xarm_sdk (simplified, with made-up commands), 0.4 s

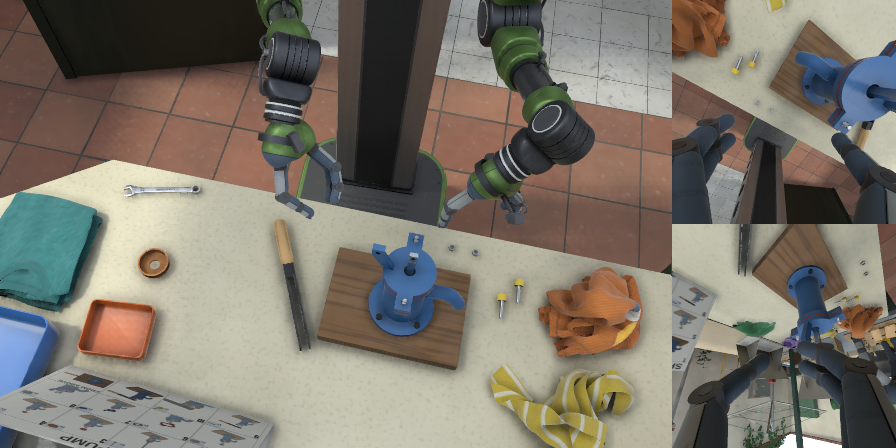R 517 -52 326, 48 53 -71, -74 67 0, 30, tips 0 -24 146, 12 23 147, -12 23 146. L 456 218 260, 4 -7 -100, 42 -91 8, 105, tips 0 61 145, 12 -61 147, -12 -61 147. Camera 1038 64 1277, -45 -8 -89, -18 98 1
right.set_servo_cartesian([516.5, -52.4, 325.7, -179.6, 45.2, -131.6])
right.set_gripper_position(200)
right.move_thumb(0.0, -24.0, 145.5)
right.move_index(11.5, 22.8, 146.6)
right.move_middle(-11.5, 22.7, 146.4)
left.set_servo_cartesian([456.0, 217.7, 260.2, 175.5, -0.1, 24.7])
left.set_gripper_position(710)
left.move_thumb(0.0, 61.5, 145.0)
left.move_index(11.5, -61.0, 146.7)
left.move_middle(-11.5, -60.9, 146.7)

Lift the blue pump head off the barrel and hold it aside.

right.set_servo_cartesian([516.9, -52.5, 325.5, -179.7, 45.2, -131.7])
right.set_gripper_position(203)
right.move_thumb(0.0, -23.7, 145.7)
right.move_index(11.5, 22.5, 146.7)
right.move_middle(-11.5, 23.1, 146.5)
left.set_servo_cartesian([526.8, 143.1, 294.7, 178.6, 0.4, 37.2])
left.set_gripper_position(714)
left.move_thumb(0.0, 61.8, 145.0)
left.move_index(11.5, -61.3, 146.7)
left.move_middle(-11.5, -61.3, 146.7)
